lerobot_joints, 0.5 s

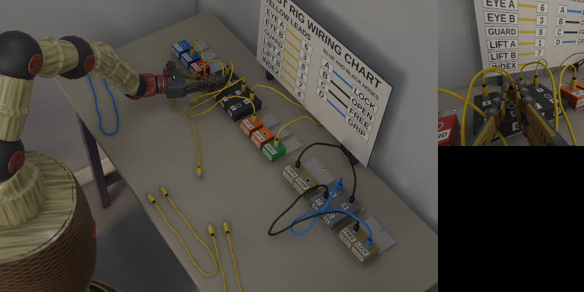R joints -56 41 79 29 60 -65 152, 631 493 79, 99 6 -12, 6 -100 1, 13. Torso joints 312. Base. Camera 378 -916 1502, 11 62 -78, 99 -17 1
{"j1.pos": -55.6, "j2.pos": 40.6, "j3.pos": 78.7, "j4.pos": 29.2, "j5.pos": 59.7, "j6.pos": -65.3, "j7.pos": 152.4, "grip.pos": 10, "t1.pos": 312.0, "forward.pos": 0.0, "left.pos": 0.0, "turn_left.pos": 0.0}

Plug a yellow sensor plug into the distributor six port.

{"j1.pos": -55.7, "j2.pos": 43.3, "j3.pos": 77.7, "j4.pos": 27.9, "j5.pos": 59.7, "j6.pos": -65.4, "j7.pos": 152.8, "grip.pos": 0, "t1.pos": 311.8, "forward.pos": -0.1, "left.pos": 0.0, "turn_left.pos": 0.0}
